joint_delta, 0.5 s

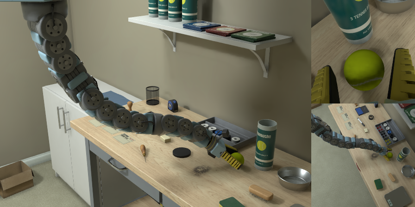R joints -43 9 14 12 -6 -9 -142, 824 188 35, 82 9 -56, 11 -99 0, 92. Torso joints 524. Base. Camera 698 -1344 887, -14 92 -36, 99 14 -1

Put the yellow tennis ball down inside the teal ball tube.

R499500500499498500502464 B500500500
